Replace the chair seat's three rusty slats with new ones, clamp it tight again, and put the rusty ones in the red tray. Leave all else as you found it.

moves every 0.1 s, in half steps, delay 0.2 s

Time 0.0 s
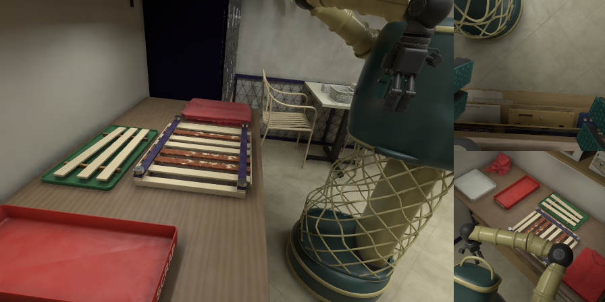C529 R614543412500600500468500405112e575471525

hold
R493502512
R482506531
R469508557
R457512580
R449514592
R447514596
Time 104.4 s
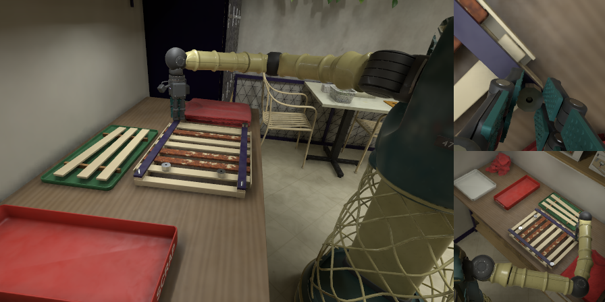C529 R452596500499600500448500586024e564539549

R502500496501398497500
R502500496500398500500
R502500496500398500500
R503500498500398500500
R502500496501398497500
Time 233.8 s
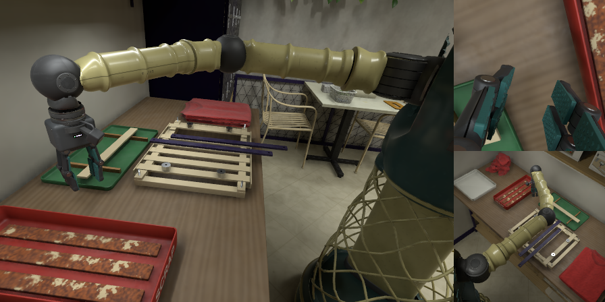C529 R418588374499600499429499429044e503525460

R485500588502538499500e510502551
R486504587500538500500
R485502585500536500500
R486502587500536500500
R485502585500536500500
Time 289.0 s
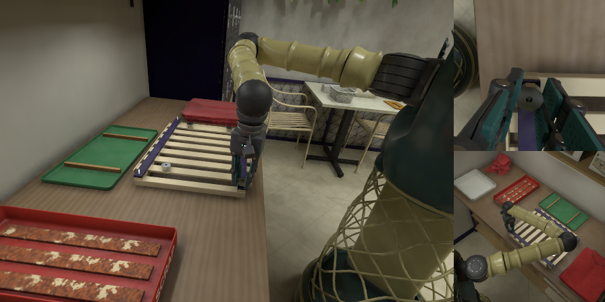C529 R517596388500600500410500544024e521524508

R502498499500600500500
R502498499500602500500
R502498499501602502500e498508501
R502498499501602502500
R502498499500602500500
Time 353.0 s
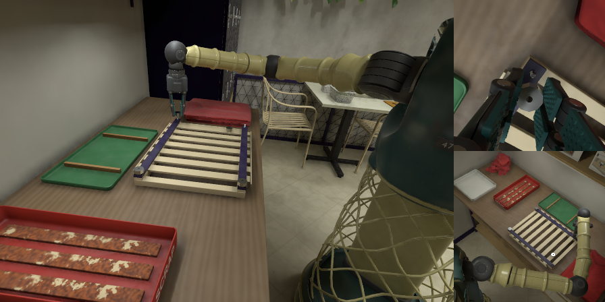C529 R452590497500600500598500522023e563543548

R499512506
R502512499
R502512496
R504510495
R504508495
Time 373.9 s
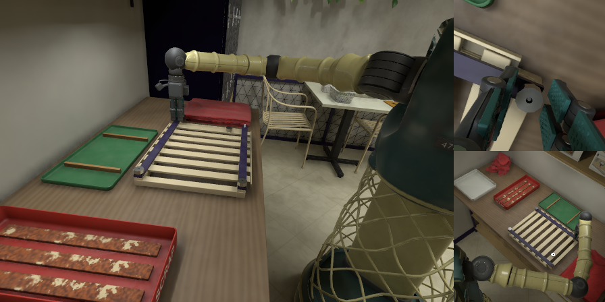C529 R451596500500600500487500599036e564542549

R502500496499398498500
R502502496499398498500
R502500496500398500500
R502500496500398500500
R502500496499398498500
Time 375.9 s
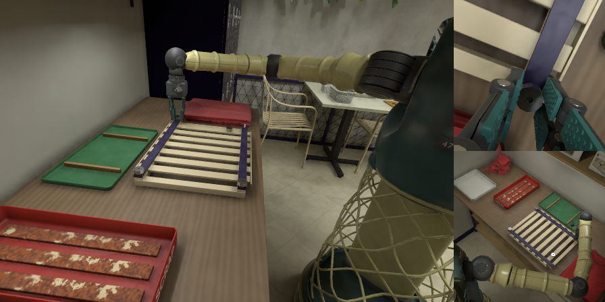C529 R451596500500600500400500508024e564542549

R502500496500602500500
R502500496500600500500
R502500496502602499500
R502500496502602499500
R502500496500600500500
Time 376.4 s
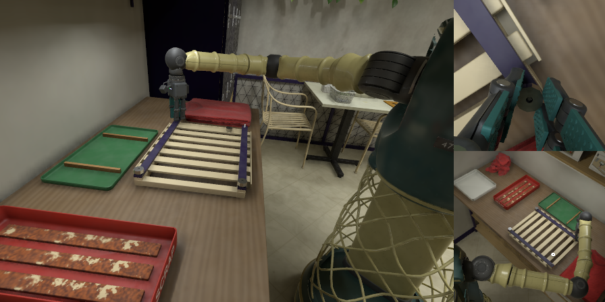C529 R451596500500600500458500591024e564542549

R502500496501600502500
R502500496501602502500e484494491
R502500496500602500500
R502500496500602500500
R502500496500600500500
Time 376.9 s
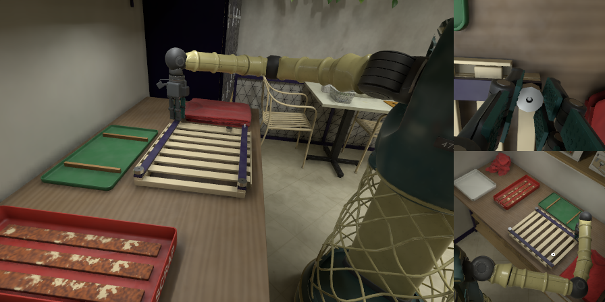C529 R451596500500600500549500587024e564543549

R502500496500600500500
R502500496500602500500
R502500496500602500500e486490493
R502500496500602500500
R502500496500600500515
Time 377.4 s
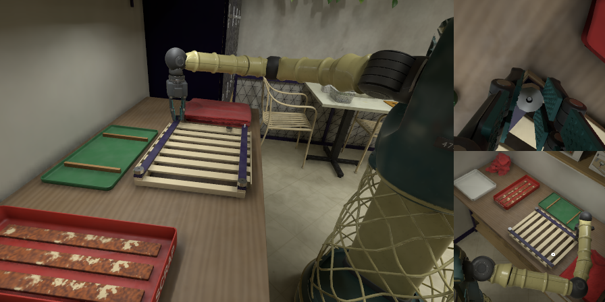C529 R451596500500600500599500511024e564544549

R502500496500576500512
R502500496500536500500
R502500496502482499500
R502502496502434499500
R502502496499406498500
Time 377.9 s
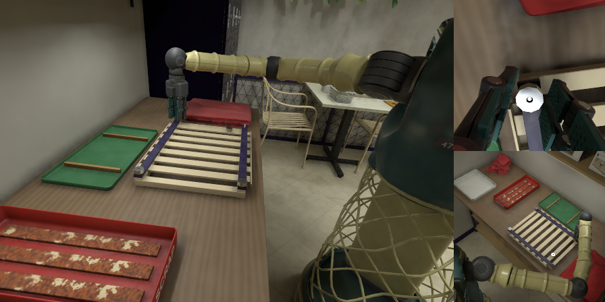C529 R451596500500600500587500450036e564544549

R502500496499398498500
R502500496500398500500
R503500493500398500500
R502502496499398498500
R502500496499398498500
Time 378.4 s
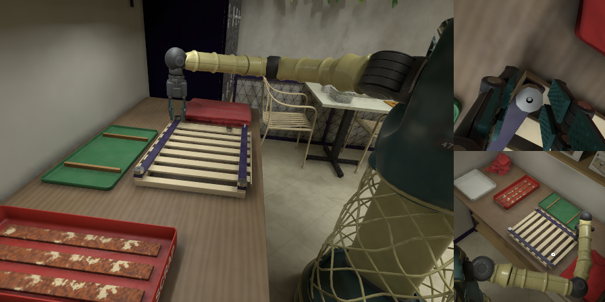C529 R451596500500600500594500535036e564544549

R502500496499398498500
R502500496500398500500e486486493
R502500496500398500500
R502500496500398500500
R502502496499398498500
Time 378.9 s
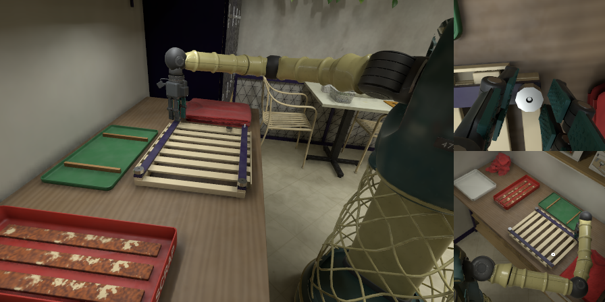C529 R451596500500600500525500597036e564542549

R502502496499398498500
R502500496499400498500
R502500496500400500500
R502502496500398500500
R502502496499398498500
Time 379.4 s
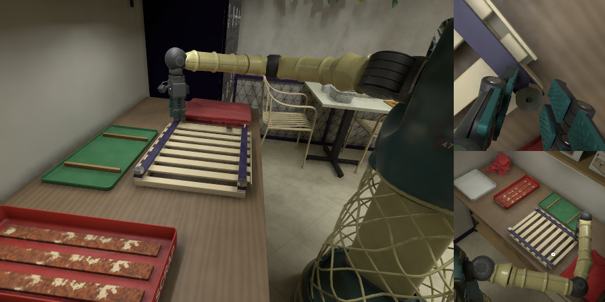C529 R451596500500600500444500583036e564542549

R502500496499398498500
R502500496500398500500e486486493
R502500496500398500500
R502500496499398498500
R501500494499400498500
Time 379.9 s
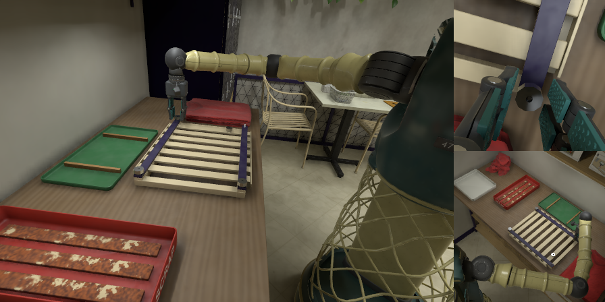C529 R451596500500600500400500502036e564541549

R501500494500398500500
R502500496500418500500
R502502496500456500500
R502502496
hold
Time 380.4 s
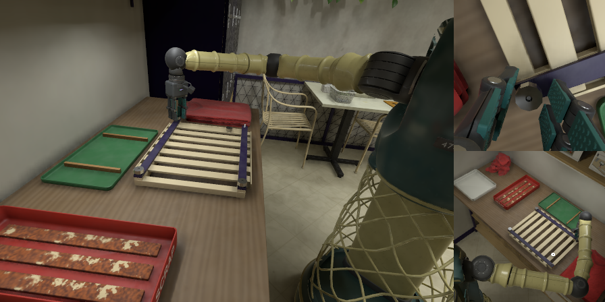C529 R451596500500600500436500423036e564541549

hold
R504500495499502498484
R504500495499510498500
R502500496500544500500
R502502496502580499500
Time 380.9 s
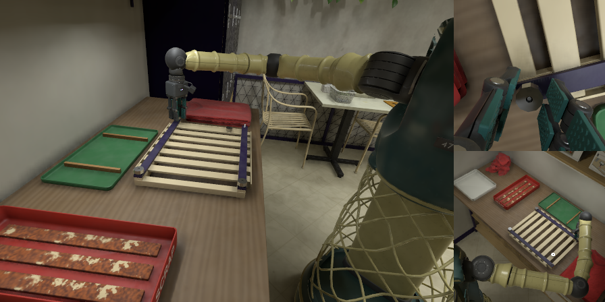C529 R451596500500600500438500421024e564541549

R502502496500598500500
R502502496500602500500
R502500496500602500500e484492491
R502500496500600500500
R502500496500600500500
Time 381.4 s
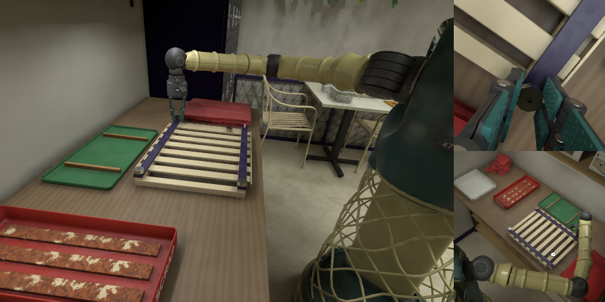C529 R451596500500600500401500486024e564542549

R502500496500602500500
R502500496500602500500
R502500496500600500500
R502500496500602500500
R502500496500602500500e488492493
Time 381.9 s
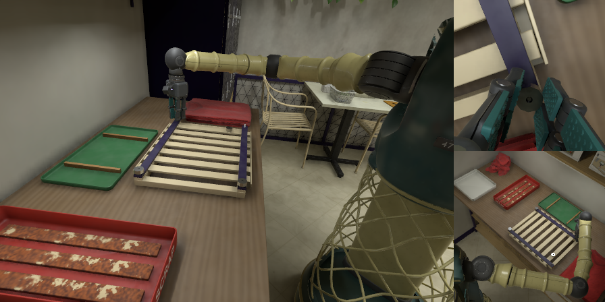C529 R451596500500600500431500572024e564542549

R502500496500600500500
R502500496502600499500
R502500496502602499500
R502500496501602502500
R502500496501600502500
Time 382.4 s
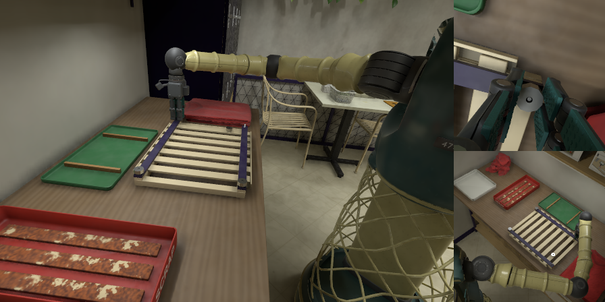C529 R451596500500600500528500596024e564543549

R502500496500600500500
R502500496500602500500
R502500496500602500500e482490491
R502500496500602500500
R502500496500602500500
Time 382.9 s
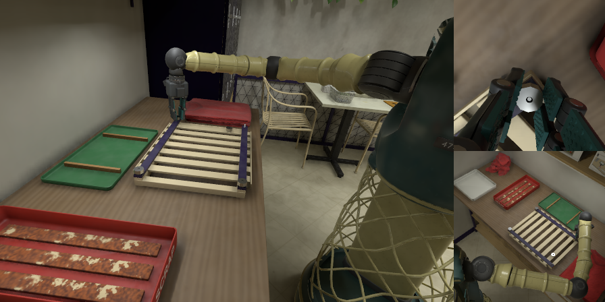C529 R451596500500600500591500542024e564544549

R502500496500602500500
R502500496500598500514
R502500496500568500512
hold
R504500495500472500500
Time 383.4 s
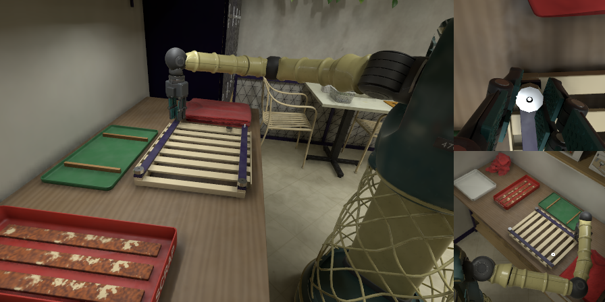C529 R451596500500600500588500453034e564544549

R502500496500426500500
R502502496499404498500
R502502496499398498500
R501500494500398500500
R502500496500398500500
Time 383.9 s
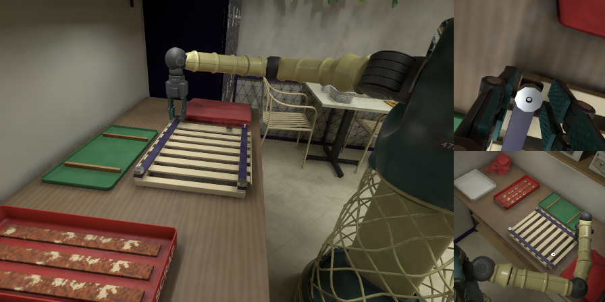C529 R452596500500600500600500500036e564544549

R502500496500398500500e486486493
R502502496499398498500
R502500496499398498500
R502500496500400500500
R502500496500398500500
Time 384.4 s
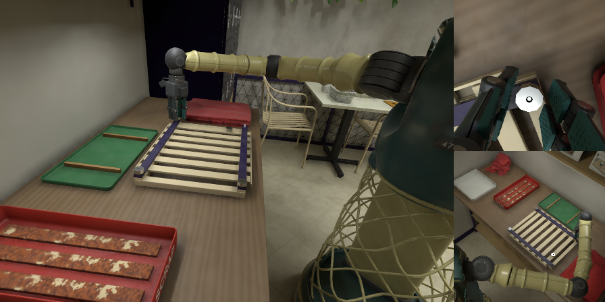C529 R451596500500600500550500587036e564543549

R502502496500398500500
R502502496500398500500
R502500496499398498500
R502500496499398498500
R502500496500398500500
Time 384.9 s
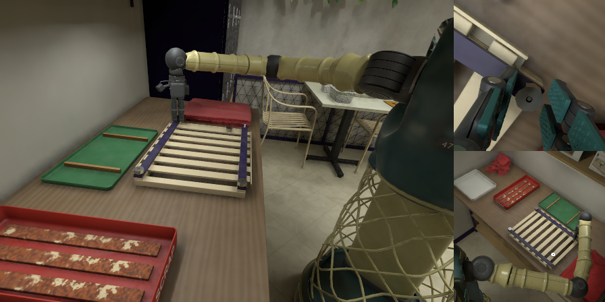C529 R451596500500600500459500591036e564543549

R502502496500400500500e486486493
R502502496499398498500
R502500496499398498500
R502500496500398500500
R502500496500398500500
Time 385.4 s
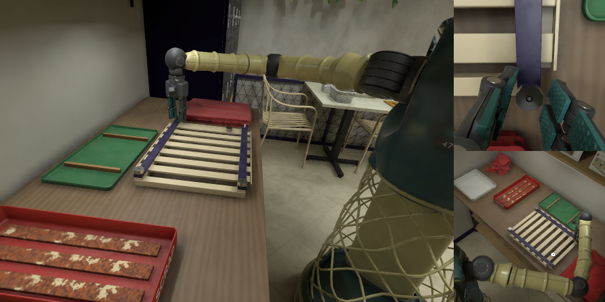C529 R451596500500600500404500528036e564541549

R502500496500398500500
R501500494499398498500
R502500496499400498483
R502500496500426500500
R504502495500466500481
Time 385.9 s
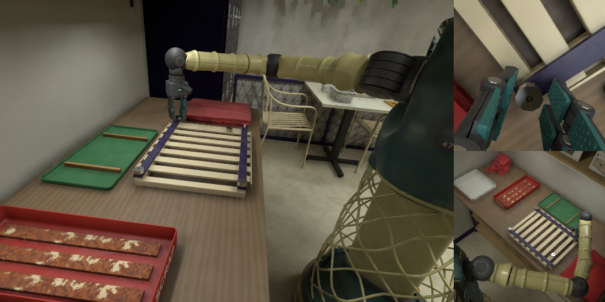C529 R451596500500600500427500431036e564541549

R504502495502520499500
R502502496502568499500
R502502496500594500500e482490491
R502502496500602500500
R502502496500602500500
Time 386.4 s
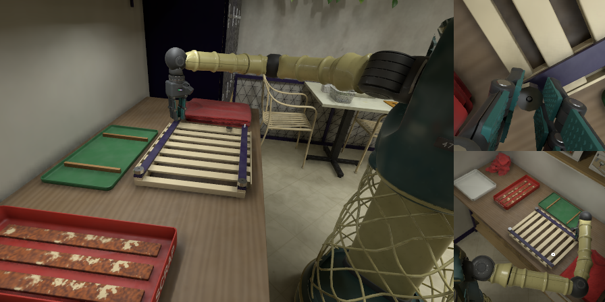C529 R451596500500600500412500453023e564541549

R502502496500602500500
R502502496500602500500
R502502496500602500500
R502502496500600500500
R502502496501602502500
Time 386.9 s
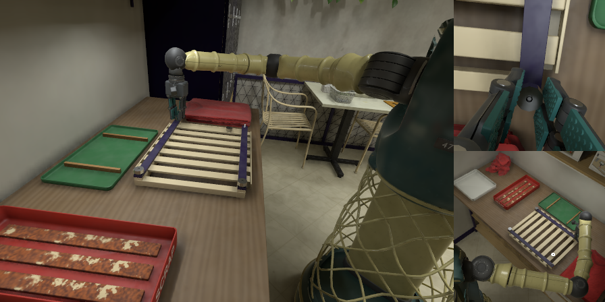C529 R451596500500600500411500545023e564542549

R502502496501602502500
R502502496500594500500e484492491
R502500496500584500500
R502500496500578500500
R502500496500576500500
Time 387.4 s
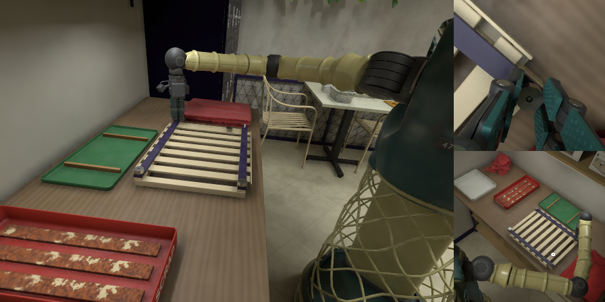C529 R451596500500600500471500596023e564542549

R502500496500562500500
R502500496500542500500
R502500496500530500500
R503498501500492500500
hold
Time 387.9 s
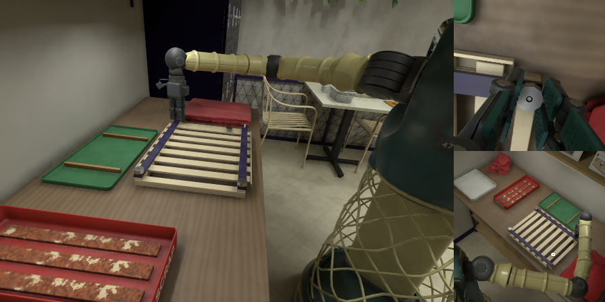C529 R451596500500600500527500596023e564543549

hold
hold
hold
R504498502500500500500
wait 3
R503498501500500500517
R503498501502498499500
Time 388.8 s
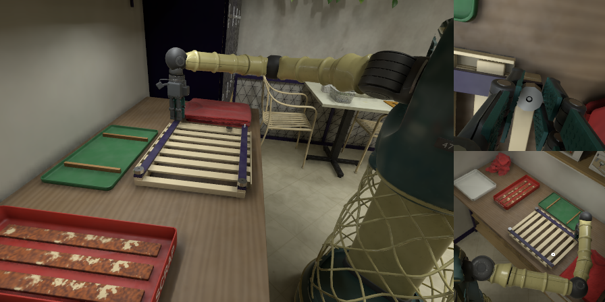C529 R451596500499600499520501598023e565543549

hold
R502498496
R502488492500500500500
R506476491500502500506
R524476489500512500500
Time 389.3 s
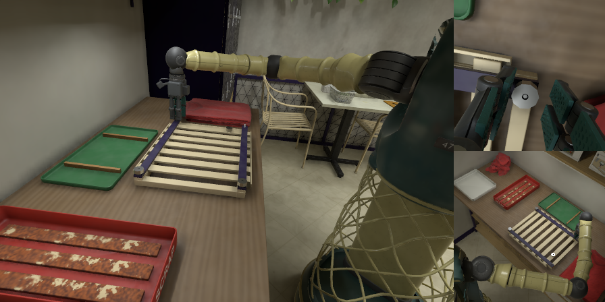C529 R452595501500600500519500598040e565543549

R543482485500522500500
R559488480500530500500
R565496478500534500500
R568500478499534498500
R568500478499534498500
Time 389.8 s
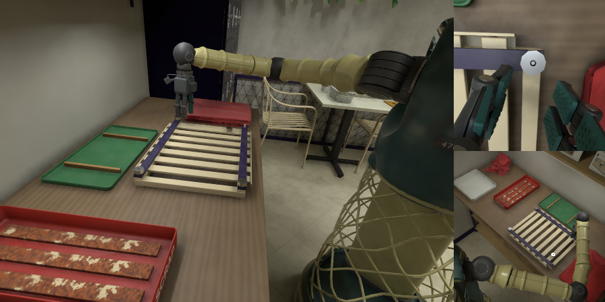C529 R461591498499600500537500593046e569545551

R565500478499534498500
R565502478499534498500
R566502480499536498500
R564502481501536497500
R563502482501534497500
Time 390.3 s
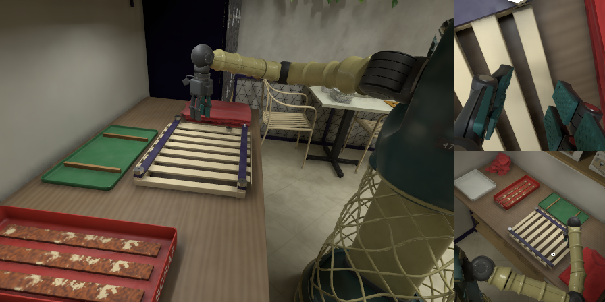C529 R481590492498600500567501574046e582552557

R561504480499534498500
R563504482499534498500
R564504483499536498500e539508512
R561506483499534498500e541482518
R558508485499532498500e537476516
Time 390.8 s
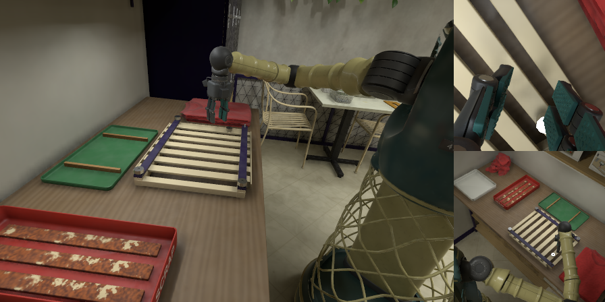C529 R498590487499600501587501548046e592555559

R547512490499528498500
R533518495499520498500
R514518500499510498500
hold
hold
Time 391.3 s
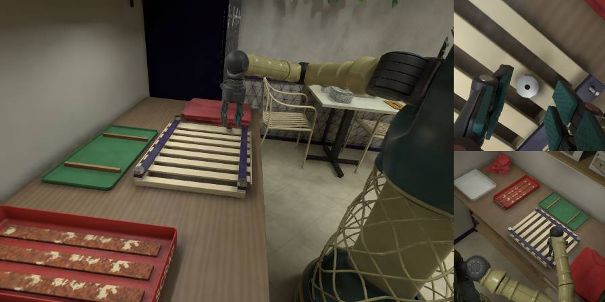C529 R511592483499600501596501529046e600553562

hold
R504496495500500500500
hold
R504500492500500500493
R503512491
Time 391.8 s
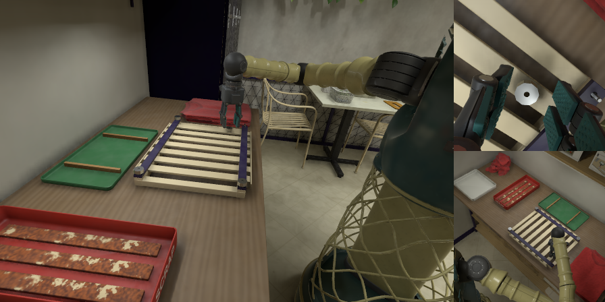C529 R509594485500600500596500528046e600553562

R502520489
R503522493
R502514499
R499508503
hold
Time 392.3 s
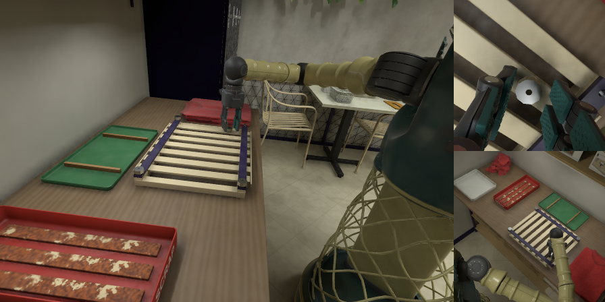C529 R510597483500600501596500528039e600553562

hold
R498502501500500500478
hold
hold
hold
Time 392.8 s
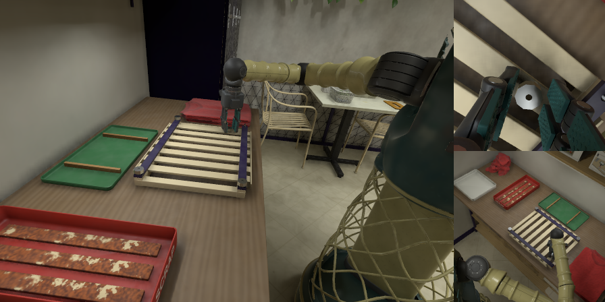C529 R509598483500600500596500528026e600554562

hold
hold
hold
hold
hold
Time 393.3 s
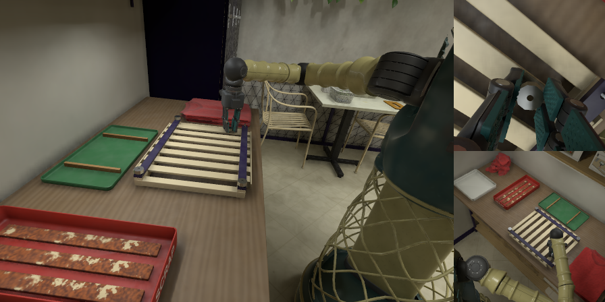C529 R510598483500600500596500528025e600554562

hold
R500498500
R498496501
hold
hold
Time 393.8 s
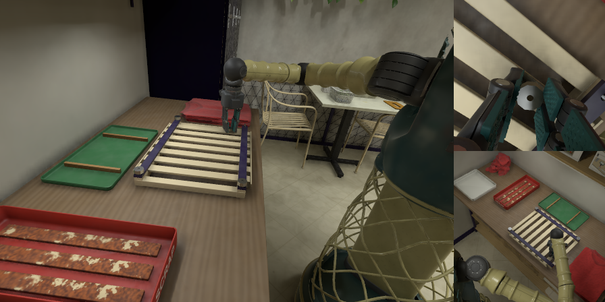C529 R509598483500600500596500528025e600554562

hold
R502488499
R504478499500502500500
R516476499500504500500
R531478496
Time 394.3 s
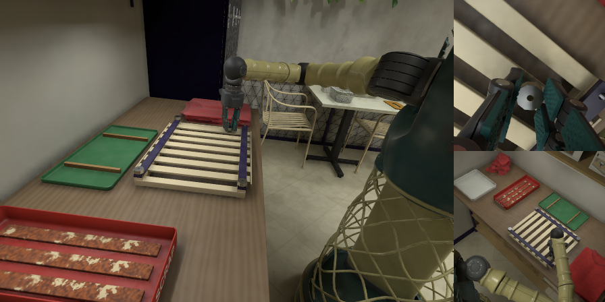C529 R509596483500600500596500528025e600554562

R550480495500502500500
R560482496500504500500e545486513
R558484504e550466517
R549484512e547476512
R535486520499502498500e541490506
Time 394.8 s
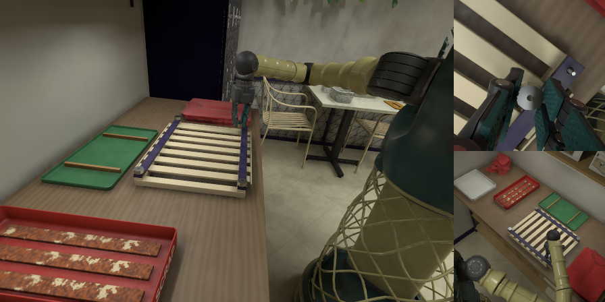C529 R520591483499600500597501525025e607553564

R520492523500504500500e533480506
R511496519500504500500e524464508
R507496514e519470507
R506496508500502500500e512484504
R502498503
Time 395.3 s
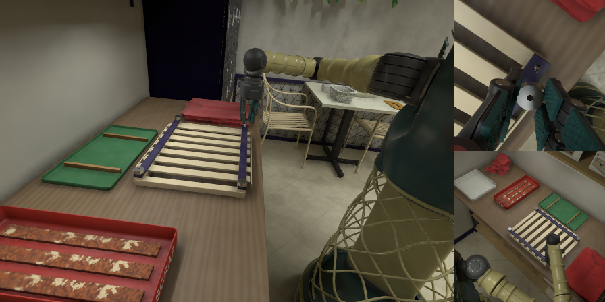C529 R527589488500600500597500523025e617546566

R499500503500502500500
R500500500
hold
hold
R497506509
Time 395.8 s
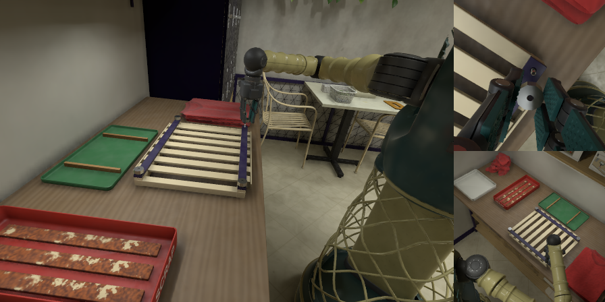C529 R527589489500600500598500521025e619544567

R495512518
R496512519
R497510514
R499508506
R500508500
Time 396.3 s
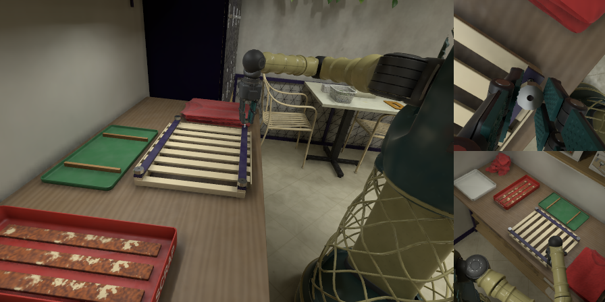C529 R527591493500600500598500521025e621545567

R500510500
R500510500
R502506499
hold
hold
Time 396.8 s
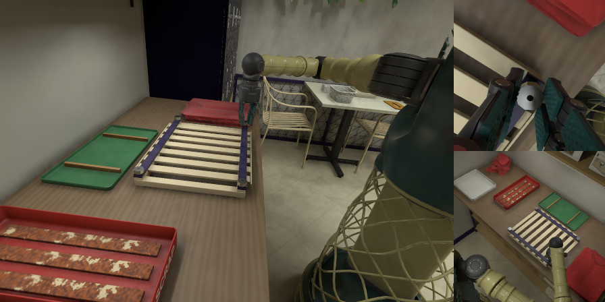C529 R526594493500600500598500521025e622545567

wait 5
R501506497
R501512497500500500515
R502510499500502500511
R503502498500496500500
R502498499500460500500
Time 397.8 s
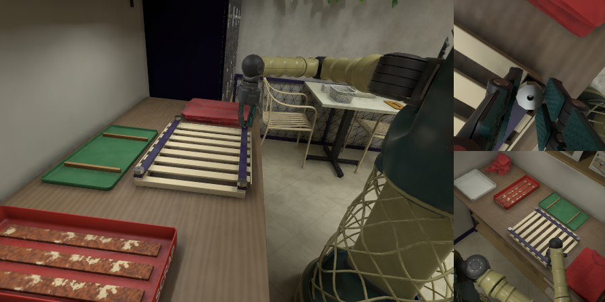C529 R526596493500600500598500521036e622545567

R502498499500420500500
R500500500500402500500
R502500499502400499500
R502500499502400499500
R499498498499398498500
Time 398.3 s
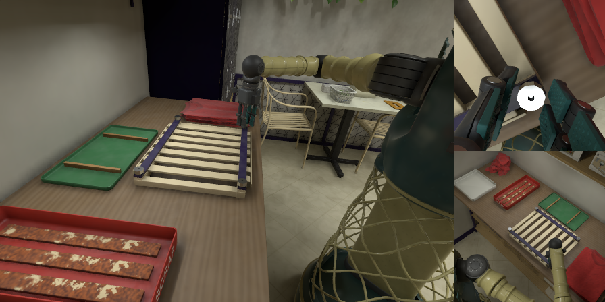C529 R526596493500600500564500577036e622542567

R499498498499398498500
R500498500500398500500
R502498499500400500500
R502498499500400500500
R502500499500400500500
